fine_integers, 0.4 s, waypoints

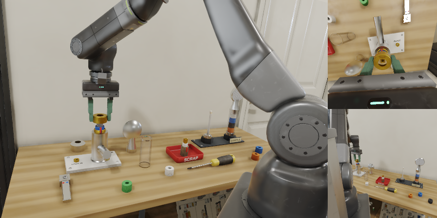R 639 -45 165, 0 0 -100, 60 80 0, 46. Base. Camera 91 495 415, 48 -84 -26, -85 -51 8
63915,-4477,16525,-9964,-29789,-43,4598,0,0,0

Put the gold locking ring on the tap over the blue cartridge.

63957,-4360,15528,-9965,-29784,-39,3592,-11,4,2
